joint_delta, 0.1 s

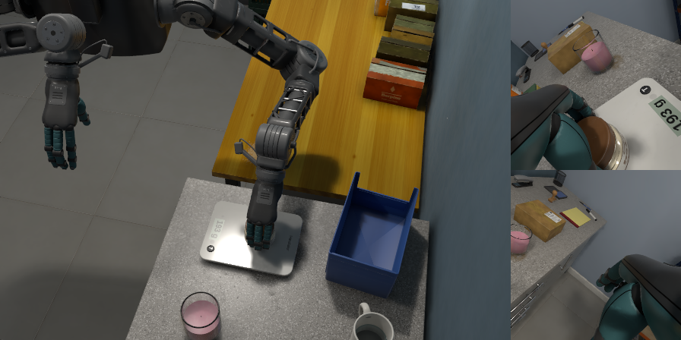R joints 102 13 -79 106 -113 101 -91, 454 70 298, 0 0 -100, 100 0 0, 96, tips 15 -12 123, 21 106 124, 4 106 125, -13 107 122. L joints -14 53 17 117 53 -68 6, 468 443 50, 0 0 -100, -99 10 0, 66, tips 15 -6 125, 21 -86 126, 4 -87 125, -12 -87 122. Torso joints 392. Base. Camera 1198 519 1200, -62 -7 -78, -11 99 0

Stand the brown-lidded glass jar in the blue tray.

L500500501500500500500484t500488499i500504500m500501500r500502500
